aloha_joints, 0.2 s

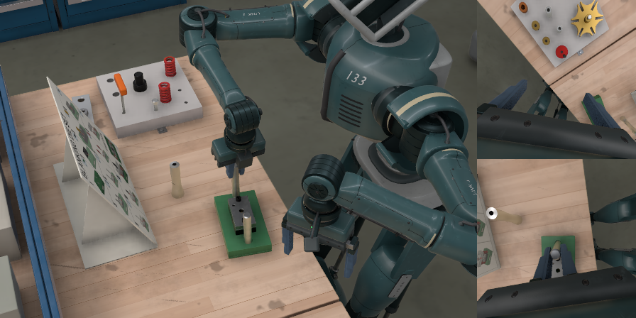R joints 95 14 -98 108 -87 98 1, 357 -45 121, 1 -27 -96, -100 -5 0, 17. L joints 98 82 -77 121 -77 108 -98, 338 360 244, -1 -2 -100, 66 -75 1, 110. Torso joints 426. Base. Camera 769 1204 1343, -24 -70 -67, -94 34 -3
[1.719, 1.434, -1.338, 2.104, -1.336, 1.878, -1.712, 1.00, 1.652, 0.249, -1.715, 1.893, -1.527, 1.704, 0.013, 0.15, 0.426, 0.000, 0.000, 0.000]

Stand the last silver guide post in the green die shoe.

[1.719, 1.434, -1.338, 2.104, -1.336, 1.877, -1.712, 1.00, 1.643, 0.249, -1.723, 1.890, -1.539, 1.697, 0.010, 0.00, 0.426, 0.000, 0.000, 0.000]
